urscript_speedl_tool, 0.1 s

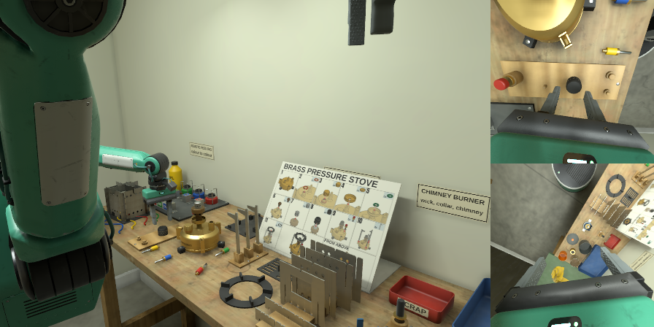R 146 -54 431, 0 100 0, 10 0 100, 110. L -324 483 1178, 1 100 0, -82 1 -57, 48. Base. Camera 548, -1 23 97, 100 4 0

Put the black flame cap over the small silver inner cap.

speedl(in_tool([0.000, 0.000, 0.000, 0.00, 0.00, 0.00]), a=5) # right
rq_move(0) # right
speedl(in_tool([0.012, 0.009, 0.059, 0.00, 0.00, 0.00]), a=5) # left
rq_move(144) # left
set_base([0.000, 0.000, 0.00])
